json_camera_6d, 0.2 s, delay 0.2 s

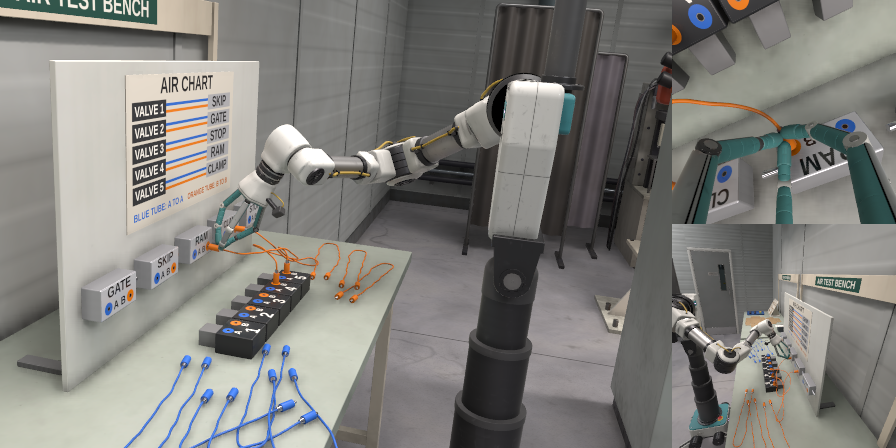R -273 43 1509, -58 73 36, -78 -36 -52, 3, tips 0 -8 201, 13 -5 198, -2 1 196. Base. Camera 607, 7 -96 -26
{"arm": {"position": [-0.273, 0.043, 1.509], "rotation": [0.250, 0.582, -0.774, -0.777, -0.356, -0.519], "gripper": 0.003, "thumb": [0.000, -0.008, 0.201], "index": [0.013, -0.005, 0.198], "middle": [-0.002, 0.001, 0.196]}, "base": [0.000, 0.000, 0.000]}

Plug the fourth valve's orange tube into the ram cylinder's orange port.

{"arm": {"position": [-0.282, 0.040, 1.510], "rotation": [0.242, 0.588, -0.772, -0.769, -0.370, -0.522], "gripper": 0.000, "thumb": [0.000, 0.007, 0.196], "index": [-0.002, -0.001, 0.194], "middle": [0.002, -0.001, 0.195]}, "base": [0.000, 0.000, 0.000]}
